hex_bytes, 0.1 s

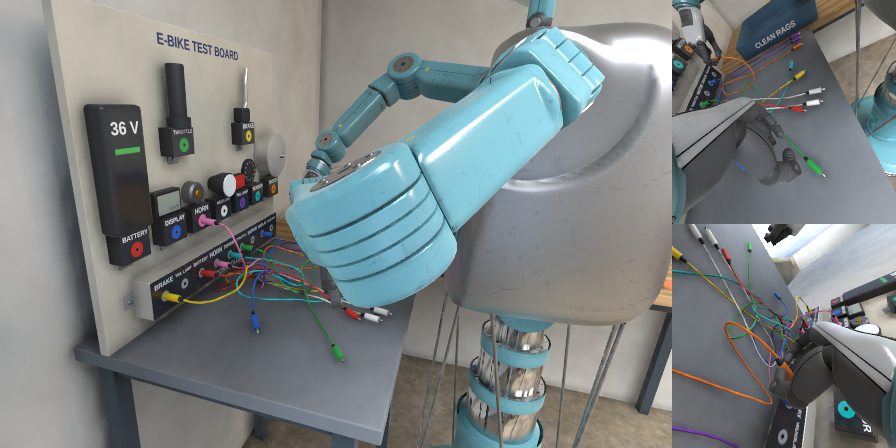R -88 307 974, -27 96 11, -38 0 -93, 1, tips 19 35 106, 19 58 107, 7 45 63. L 13 341 607, 15 97 -16, 7 -18 -98, 11, tips 18 -28 107, 17 -66 108, 6 -43 74. Base. Camera 429, 1 30 95, 100 -4 0

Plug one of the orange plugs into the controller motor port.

800800800800800800FE6800800800800800800800800800800800800800800800E0980080080080080080080080080085A807867
